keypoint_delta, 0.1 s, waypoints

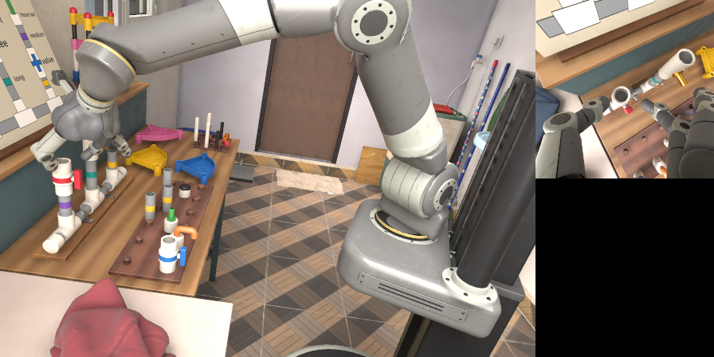R -353 346 720, -44 83 35, 56 -5 83, 52, tips 0 -38 176, 30 114 165, 0 38 178, -30 114 165. Base. Camera 544, 7 42 91, 99 -15 0

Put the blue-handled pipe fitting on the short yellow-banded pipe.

R564516490497500474483499493t500499500i500510492m500501500r500510492 B501500500
